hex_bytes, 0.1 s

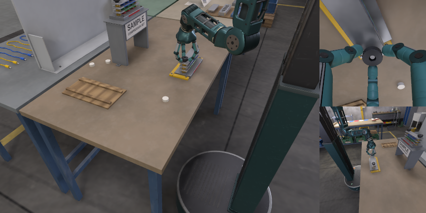R 116 542 1008, 0 100 -1, 10 -1 -100, 37, tips 0 -27 151, 23 13 151, -22 13 151. Base. Camera 1442, -1 65 76, 100 2 0

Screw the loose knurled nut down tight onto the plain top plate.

8017FE7FC7FE7FC78FC5580081E8017DE7F18028207F2802800800800
